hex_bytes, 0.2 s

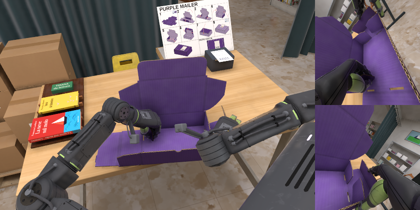R 171 573 504, 11 92 38, 55 -38 74, 96, tips 15 -10 123, 22 106 124, 3 107 125, -12 107 121, -28 104 102. L -66 636 580, -9 98 20, -91 0 -41, 0, tips 17 -43 123, 24 -56 126, 4 -53 125, -12 -51 121, -25 -50 108. Base. Camera 1461, -4 64 76, 100 6 0

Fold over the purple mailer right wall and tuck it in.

7B77DE8959F18738EE00080C7F37FB800800800800800800800800800800800800800800800800800800FFF800800800800800800800800800800800800800800800800800800
